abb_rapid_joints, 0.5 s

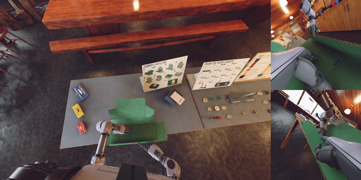R joints -56 3 117 65 -50 -98, 61 -122 824, 12 23 -97, 47 85 26, 0, tips 31 83 87, 31 145 95, 5 41 64, -11 38 59, -27 36 54. L joints -31 -5 110 40 -86 -97, 154 115 809, -6 -13 -99, -1 99 -13, 96, tips 45 32 111, 26 -105 125, 5 -108 125, -16 -106 122, -40 -102 103. Torso joints 606. Base. Head 8 68. Camera 216 9 1693, 36 5 -93, 14 -99 0
T_ROB_R: MoveAbsJ [-55.9,3.1,116.9,65.2,-50.0,-98.1], vmax, fine, tool0;
T_ROB_R: g_MoveTo 0.0;
T_ROB_R: Set_thumb [31.0,83.2,87.1];
T_ROB_R: Set_index [30.6,145.4,94.6];
T_ROB_R: Set_middle [5.0,40.6,63.5];
T_ROB_R: Set_ring [-11.2,37.6,58.9];
T_ROB_R: Set_little [-26.8,36.0,54.4];
T_ROB_L: MoveAbsJ [-30.6,-5.2,109.8,40.2,-86.1,-96.5], vmax, fine, tool0;
T_ROB_L: g_MoveTo 96.0;
T_ROB_L: Set_thumb [45.4,31.7,110.7];
T_ROB_L: Set_index [25.9,-104.9,124.6];
T_ROB_L: Set_middle [5.0,-108.1,125.3];
T_ROB_L: Set_ring [-16.1,-106.3,121.7];
T_ROB_L: Set_little [-39.7,-101.9,103.0];
Set_torso [605.8];
Set_base [0.0,0.0,0.0];
Set_head [8.0,68.4];

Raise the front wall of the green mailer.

T_ROB_R: MoveAbsJ [-45.1,-5.5,118.3,39.0,-68.5,-84.3], vmax, fine, tool0;
T_ROB_R: Set_thumb [31.0,83.1,87.3];
T_ROB_R: Set_index [30.9,144.9,95.0];
T_ROB_R: Set_middle [5.0,40.6,63.4];
T_ROB_R: Set_ring [-11.3,37.9,59.0];
T_ROB_R: Set_little [-27.1,35.9,54.3];
T_ROB_L: MoveAbsJ [-30.3,-6.6,108.1,37.4,-85.5,-97.3], vmax, fine, tool0;
T_ROB_L: Set_thumb [44.2,25.6,115.0];
T_ROB_L: Set_index [25.9,-106.0,124.5];
T_ROB_L: Set_middle [5.0,-99.5,128.9];
T_ROB_L: Set_ring [-16.2,-106.2,121.8];
T_ROB_L: Set_little [-40.2,-102.6,102.8];
Set_torso [604.5];
Set_base [0.1,-0.2,0.0];
Set_head [7.9,68.4];
